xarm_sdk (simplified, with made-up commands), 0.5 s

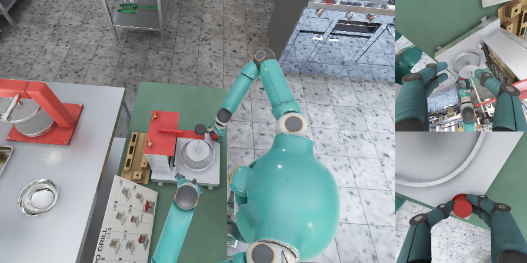R 318 -296 75, 7 1 -100, 71 -70 5, 20, tips 0 -18 143, 12 17 144, -12 21 145. L 340 55 284, 9 -42 -90, 94 -25 22, 50, tips 0 34 146, 12 -33 147, -12 -33 147. Base. Camera 273 290 1174, 12 -47 -88, -94 -34 5
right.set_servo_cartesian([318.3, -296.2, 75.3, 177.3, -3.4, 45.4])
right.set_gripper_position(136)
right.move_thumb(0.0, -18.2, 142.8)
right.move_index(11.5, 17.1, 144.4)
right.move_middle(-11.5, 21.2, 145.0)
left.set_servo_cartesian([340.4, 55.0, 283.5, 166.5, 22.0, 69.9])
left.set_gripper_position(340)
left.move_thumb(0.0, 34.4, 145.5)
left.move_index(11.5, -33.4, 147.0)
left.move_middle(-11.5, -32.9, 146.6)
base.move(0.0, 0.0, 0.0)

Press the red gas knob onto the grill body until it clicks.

right.set_servo_cartesian([317.4, -297.8, 73.6, 177.8, -3.1, 45.5])
right.set_gripper_position(35)
right.move_thumb(0.0, 19.0, 119.5)
right.move_index(11.5, -13.8, 130.0)
right.move_middle(-11.5, -12.5, 129.8)
left.set_servo_cartesian([341.9, 54.0, 284.1, 166.5, 21.9, 69.9])
left.set_gripper_position(338)
left.move_thumb(0.0, 34.2, 145.5)
left.move_index(11.5, -34.0, 147.0)
left.move_middle(-11.5, -32.6, 146.6)
base.move(0.2, 0.1, 0.0)
